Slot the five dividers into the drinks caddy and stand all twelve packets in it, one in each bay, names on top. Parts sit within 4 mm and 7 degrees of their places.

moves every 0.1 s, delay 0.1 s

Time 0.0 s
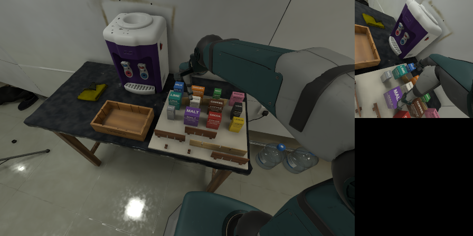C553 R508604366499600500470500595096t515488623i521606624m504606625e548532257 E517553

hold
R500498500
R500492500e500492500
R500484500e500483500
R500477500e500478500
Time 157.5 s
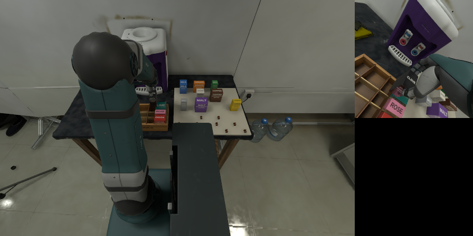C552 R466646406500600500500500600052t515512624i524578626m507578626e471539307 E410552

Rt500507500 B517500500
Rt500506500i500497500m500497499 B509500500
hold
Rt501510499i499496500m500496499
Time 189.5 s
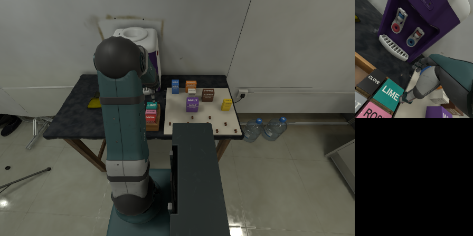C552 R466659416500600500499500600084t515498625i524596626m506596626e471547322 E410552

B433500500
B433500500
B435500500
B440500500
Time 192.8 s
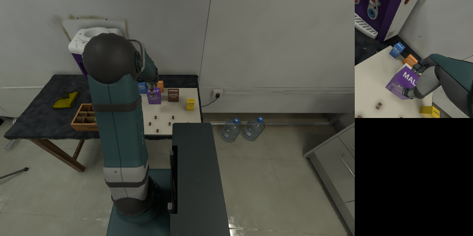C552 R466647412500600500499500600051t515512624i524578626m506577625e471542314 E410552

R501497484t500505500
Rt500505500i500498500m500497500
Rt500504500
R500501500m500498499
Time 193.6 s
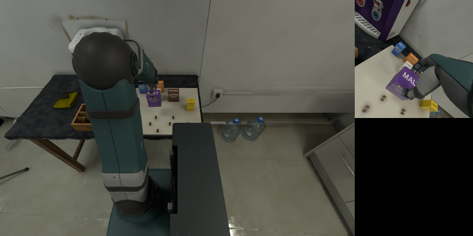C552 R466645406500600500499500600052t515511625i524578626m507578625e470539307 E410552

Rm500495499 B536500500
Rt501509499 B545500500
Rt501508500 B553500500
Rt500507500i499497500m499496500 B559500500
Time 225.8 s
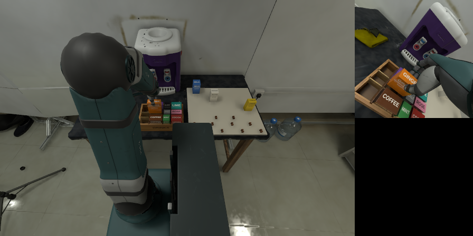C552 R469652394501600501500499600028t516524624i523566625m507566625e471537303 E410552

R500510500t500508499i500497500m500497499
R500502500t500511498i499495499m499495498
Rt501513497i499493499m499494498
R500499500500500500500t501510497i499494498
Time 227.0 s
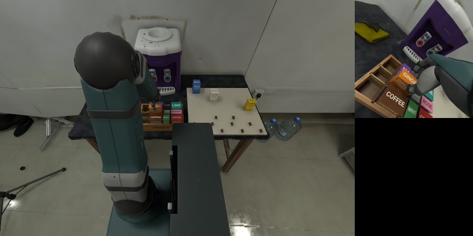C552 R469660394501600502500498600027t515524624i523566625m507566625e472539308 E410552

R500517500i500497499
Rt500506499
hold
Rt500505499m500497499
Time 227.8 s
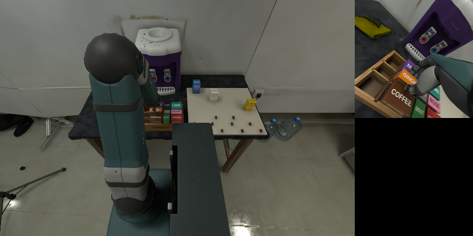C552 R469667394501600502500498600029t515523625i524566626m507567625e472542314 E410552

Rt500495500i500505500m500505500
Rt500486500i500515500m500516500
Rt500477500i500525500m500526500
Ri500523500m500522500
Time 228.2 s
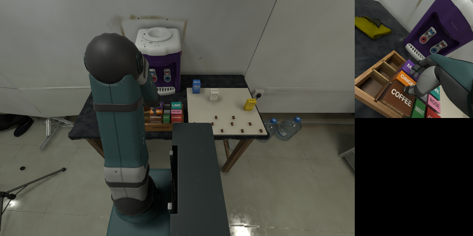C552 R469666394501600502500498600049t515514625i524577626m507578626e472542314 E410552

Rt500488499
hold
hold
hold
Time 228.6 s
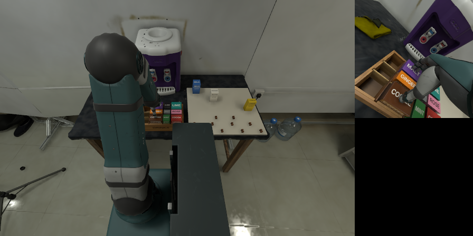C552 R469666394501600502500498600083t515498624i524596626m507595626e472542314 E410552

R500499500
R500488500
R500476502
R499475515
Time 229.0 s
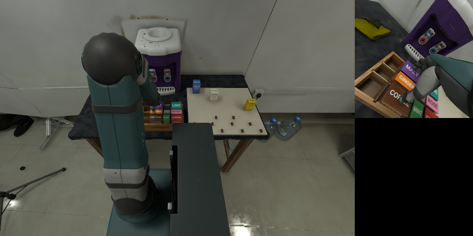C552 R469663394501600502500498600083t515498624i524596626m507595626e472541312 E410552

R498483532499500500500
R498494545498499500500
R498503548
R498506542
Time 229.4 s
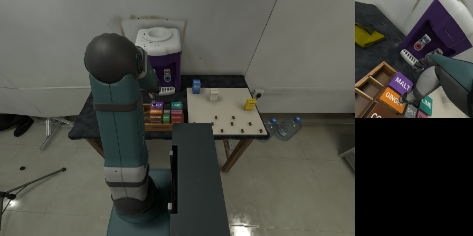C552 R468658410501600500499500600083t515498624i524596626m507595626e471544318 E410552

R498505535500500500500
R498503521
hold
hold
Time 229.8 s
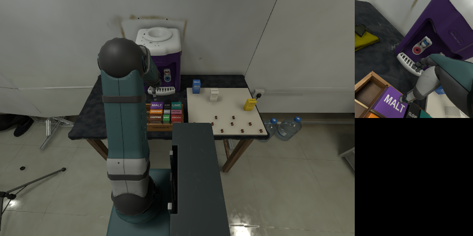C552 R467660420501600499499501600083t515498624i524596626m507595626e471549325 E410552

hold
hold
B494500500
R500500500 B483500500
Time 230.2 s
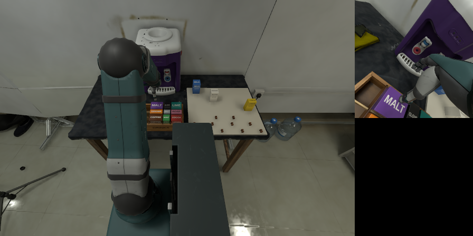C552 R468659420501600500499500600083t515498624i524596626m507595626e472549325 E410552

B470500500
B459500500
B449500500
B442500500
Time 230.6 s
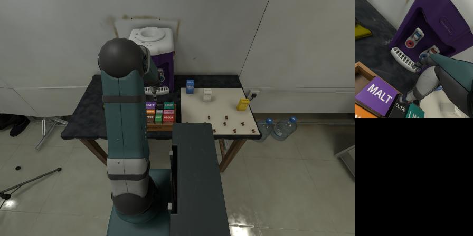C552 R468660420501600500499500600083t515498624i524596626m507595626e472549325 E410552

B437500500
B435500501
B436500501
B440500500
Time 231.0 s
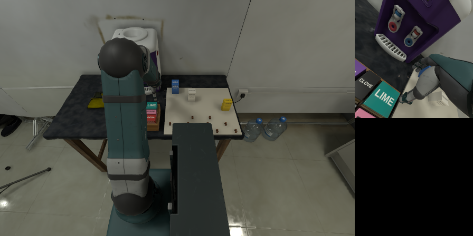C552 R467659420501600500499500600083t515498624i524596626m507595626e471549325 E410552

B446500500
B455500500
B466500500
B478500500
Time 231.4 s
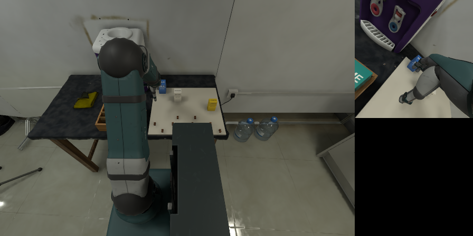C552 R467659420500600500499500600083t515498624i524596626m507595626e470549325 E410552

hold
hold
hold
R500500515500500500500 B499500500
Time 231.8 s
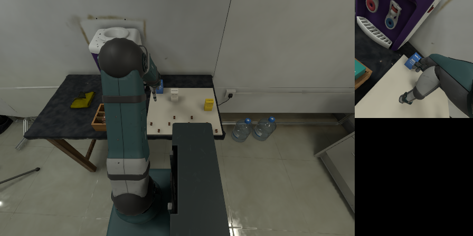C552 R468660420501600500499500600083t515498624i524596626m507595626e471549325 E410552

R501500532
R500500546
R499500552
R499499555
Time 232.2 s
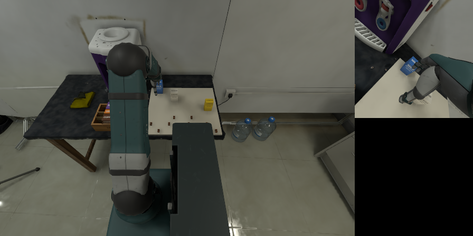C552 R467659434501600499499501600083t515498624i524596626m507595626e471555332 E410552

R500500555501501501500
R500500548
R500500539
R500499522
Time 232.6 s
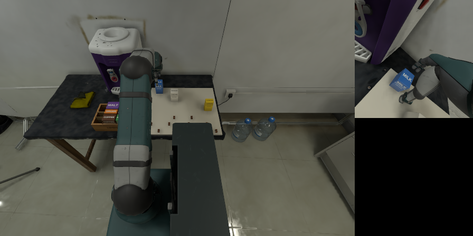C552 R467659457500600499500501600083t515498624i524596626m507595626e471573347 E410552

R500500508
hold
hold
hold
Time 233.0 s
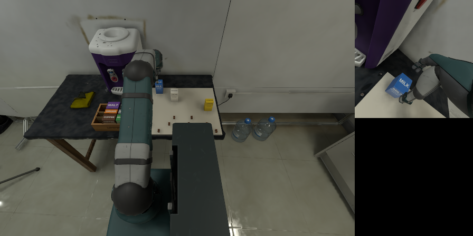C552 R467659460500600500500500600083t515498624i524596626m507595626e471575348 E410552

hold
R500499500
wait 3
R500511501500499499500t500513500i500489500m499489500
R500522501
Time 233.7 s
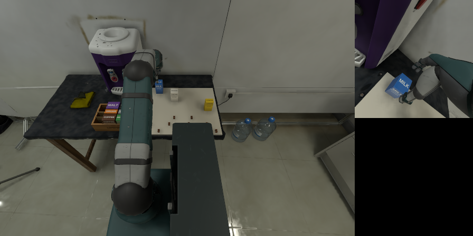C552 R467659460500600500500500600083t515498624i524596626m507595626e471576349 E410552

R500527501500499499500t500512500i500490500m500488500
R500524500t500504500i500491500m500495500
R500515500t500504500i500496500m500495500
R500505500t500503500i500496500m500496500
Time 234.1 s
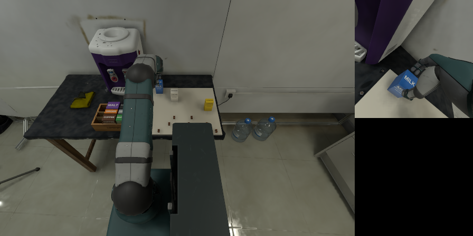C552 R467669460501600500498500600057t515511624i524583626m506583626e471580351 E410552

Rt500499500i500500499m500499500
Rt501514499i499492499m500493498
Rt502530494i498485498m500486496
R500498500t503536491i498482497m499483495
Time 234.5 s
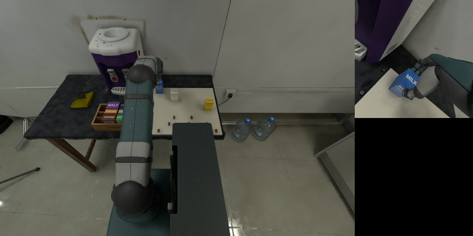C552 R467670460501600500498500600053t515512624i524580625m506580625e471581351 E410552

R500484500t502529494i499486498m499487497
R500468500t502523495
R500454499t501516498i500490499m500491499
R500448495t500511498i500492499m500493499
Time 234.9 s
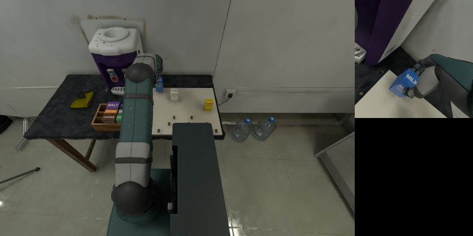C552 R467662460501600500498500600049t515515624i524579625m506579625e471575348 E410552

R500455480t500509499i500494499m500495499
R501468463t500507499i500495499m500496499
R501483451t500506500i500497500m500497499
R500495446t500505500m500498500
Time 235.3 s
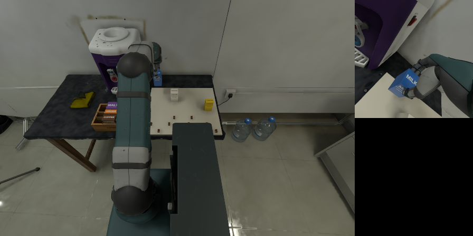C552 R467646452501600501499499600051t515513624i524578625m506578625e471563340 E410552

R500501444t500504500i499498500
R501501443t500506500i499497500
R501501443t501509499i499496500m500496499
R501502444t501511499i500495500m500495499
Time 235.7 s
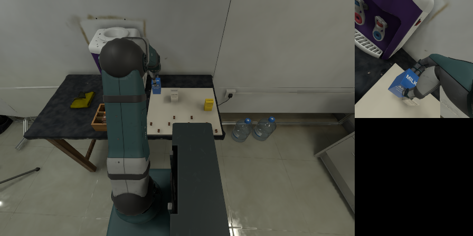C552 R468645426501600501499499600052t515512625i524579625m506579626e471545319 E410552

R500502451t501511499
R500501460499501500500t500509499
R500501477t500507499i500496499m500496499
R501501491t500505499i500497499m500497499
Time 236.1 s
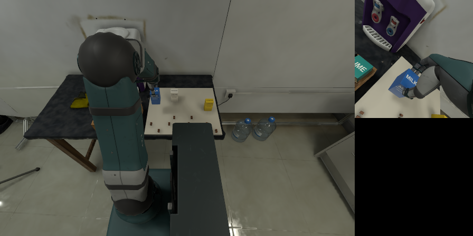C552 R468645408501600501499499600051t515513624i524579626m506579626e471539309 E410552

Rt500505500
R500500500499500500500
Rt501509500i499497500
Rt501512499i499495500m500496499 B501500500
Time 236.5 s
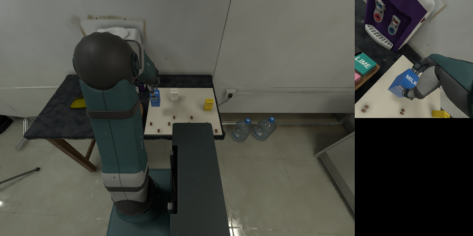C552 R468645406501600500499500600052t515512624i524578625m506578625e471539307 E410552

Rt501513499m500495499 B506500500
Rt501512499 B515500500
Rt501510499 B527500500
Rt501508499i500495499m500496499 B538500500
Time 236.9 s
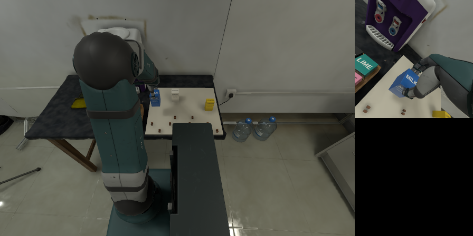C552 R468645406501600500499500600051t515513624i524579626m507579625e469539307 E410552

Rt501507499i500496499 B547500500
Ri500496500 B554500500
Ri500497500m500497500 B561500500
Rt500509500i500496500m499496500 B565500500
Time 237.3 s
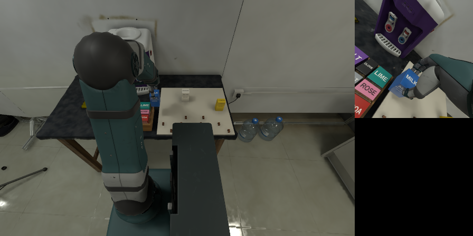C552 R468645406501600500499500600051t515512624i524578625m507578625e471539307 E410552

B567500500
B568500500
Rt500507499m500497499 B567500500
Rt500506499i500497499 B563500499
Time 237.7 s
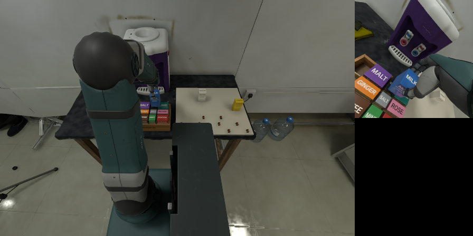C552 R468645406501600500499500600051t515513625i524579626m506579626e468539307 E410552

Rt500505499m500498499 B558500499
Ri500497500 B551500500
Rt500509499i499496500m500496499 B542500500
Rt501512499i499495500m500495499 B532500500
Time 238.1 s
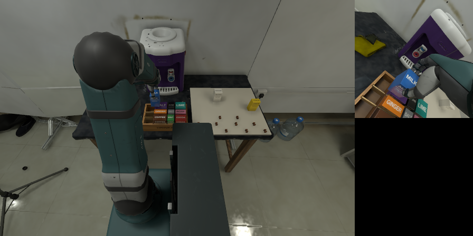C552 R468645406501600500499500600052t515512624i524579625m506579625e472539307 E410552

Ri499494499 B521500500
B510500500
Rt500510499
Rt500509500i500495500
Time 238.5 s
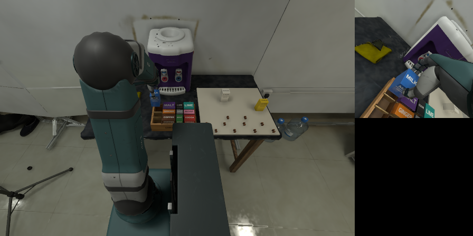C552 R468645406501600500499500600051t515513624i524578625m506579625e472539307 E410552

Rt500508500i500496500
Rm500496500
hold
Rt501507500i500497500m500497500
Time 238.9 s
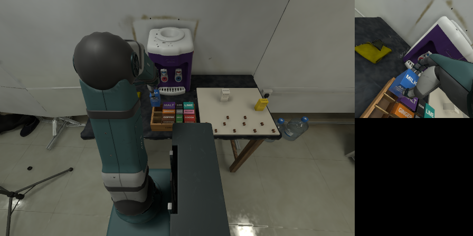C552 R468645406501600500499500600051t515513625i524578625m506579625e471539307 E410552

Rt501506499
Rt501505499
Rm500498499
Rt500505500i500497500
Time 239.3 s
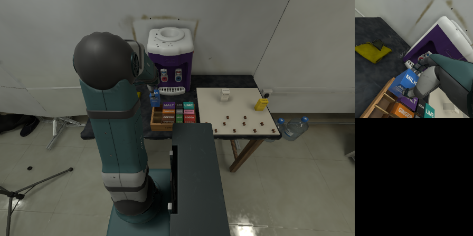C552 R468645406501600500499500600052t515512624i524579626m507579626e471539307 E410552

R502503500
R506512500500500499500t500507500m500497500
R507520500t500509499i499496499m500496499
R505523501501500499500t500510499
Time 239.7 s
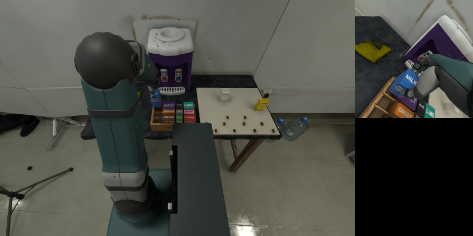C552 R469649406502600500499500600052t515512624i524579626m507579626e472540310 E410552

R502520500t501508499
R500511500
hold
Rt500509500
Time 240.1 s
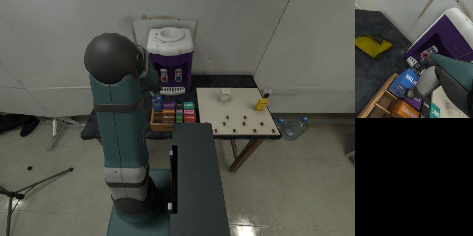C552 R470656406502600501499499600051t515513624i524579625m507579625e472542314 E410552

Ri500495500
R500501500t500510499
R500504500t500509499
R500510500499500500500
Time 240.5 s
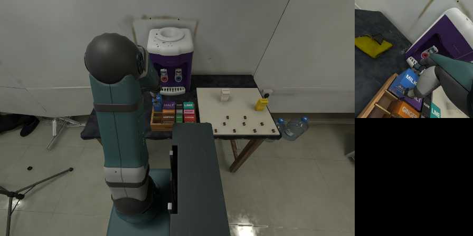C552 R470656406502600501499499600051t515513625i524578626m507579625e472542314 E410552

R500518500t500507500i500496500
R500525500t501506500i500497500m499497500
R500529500
R500526499
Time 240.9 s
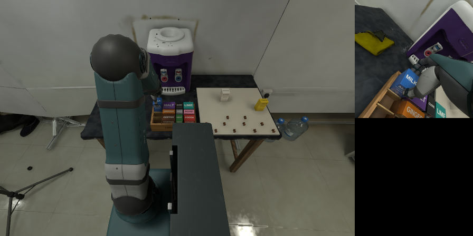C552 R470664406502600500499500600052t515512625i524579626m506579625e472546321 E410552

R500515499t500508499
Rt500507499
hold
Rt500506499
